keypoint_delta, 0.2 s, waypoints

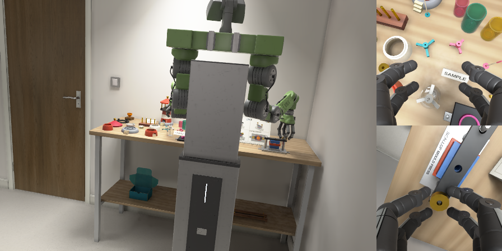R 661 442 1808, 0 100 0, -32 0 95, 23, tips 18 -19 147, 18 20 147, -18 19 146, -18 -19 147. L -65 395 2027, -6 84 54, 100 3 6, 64, tips 18 40 147, 18 -40 146, -18 -40 146, -18 40 147. Base. Camera 544, 2 22 97, 100 -8 0

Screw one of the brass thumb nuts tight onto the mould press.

R500500500514501516485501486t500499499i500500499m500500500r500499500 L500500500505500500496500500t500500500i500500500m500500500r500500500 B500500500
